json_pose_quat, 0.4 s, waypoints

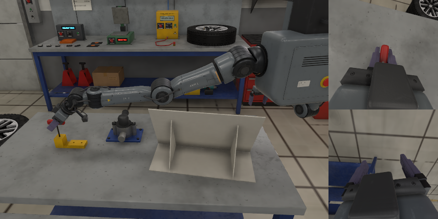R 527 -170 794, 9 1 -100, 0 -100 -1, 94. L 180 1060 968, 17 68 -71, 97 -23 1, 22. Base. Camera -866 709 1554, 87 -14 -47, -17 -98 -2
{"right": {"position": [0.527, -0.170, 0.794], "rotation": [0.007, -0.999, 0.000, -0.046], "gripper": 0.094}, "left": {"position": [0.180, 1.060, 0.968], "rotation": [0.234, -0.725, -0.573, -0.301], "gripper": 0.022}, "base": [0.000, 0.000, 0.000]}

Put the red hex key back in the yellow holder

{"left": {"gripper": 0.047}}
